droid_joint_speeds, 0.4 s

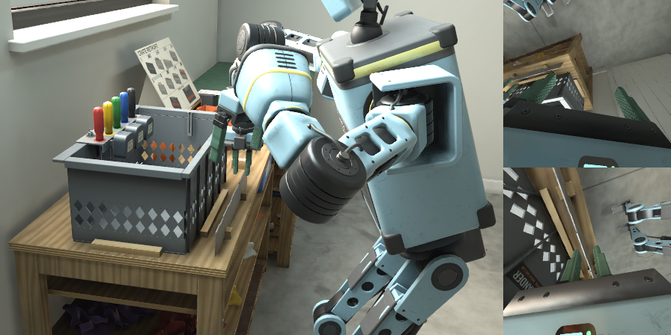R joints -54 133 57 130 82 -67 4, 360 -206 143, -1 -1 -100, -98 20 1, 24. L joints 101 60 -48 133 -79 107 -146, 368 249 365, 16 -13 -98, 63 78 0, 110. Torso joints 443. Base. Camera 349 1233 703, -1 -93 -36, -100 -1 5

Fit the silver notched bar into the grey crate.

[-0.21, 0.20, -0.06, -0.20, -0.17, 0.12, -0.11, 0.78, 0.00, 0.00, 0.00, 0.00, 0.00, 0.00, 0.00, 0.00, -0.001, 0.000, 0.000, 0.000]
